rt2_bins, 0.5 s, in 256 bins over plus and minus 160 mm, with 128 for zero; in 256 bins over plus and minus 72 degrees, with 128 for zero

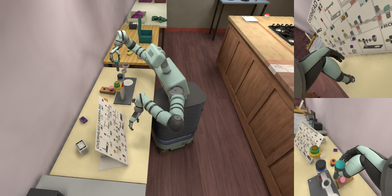R 498 -166 1102, -9 48 -87, 98 19 1, 25, tips 13 20 104, 18 57 105, 3 58 105. L 476 297 859, -6 5 -100, -77 -63 1, 59, tips 13 -3 105, 18 -75 105, 3 -75 106. Base. Camera 571 947 1762, -20 -68 -70, -96 29 -1

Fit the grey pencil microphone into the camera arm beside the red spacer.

0 109 143 120 128 128 123 221 128 128 128 128 128 128 128 128 128 128 128 128 128 128 128 67 128 128 128 128 128 128 128 128 128 128 128 128
